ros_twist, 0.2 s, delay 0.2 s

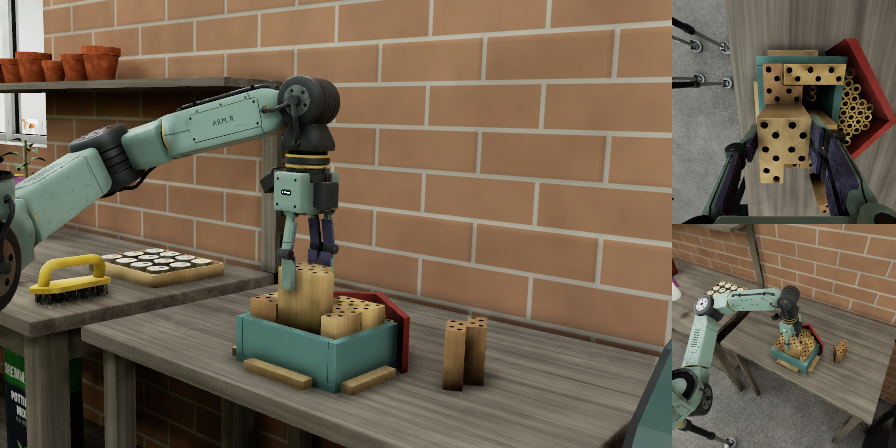R 654 -122 142, 0 0 -100, 99 10 0, 55. Base. Camera -19 -880 360, 69 71 -14, 72 -69 3

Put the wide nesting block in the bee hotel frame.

twist: {linear: {x: -0.005, y: 0.000, z: -0.094}, angular: {x: 0.00, y: 0.00, z: 0.00}}
gripper: {position: 0.046}
cmd_vel: {linear: {x: 0.000, y: 0.000}, angular: {z: 0.00}}
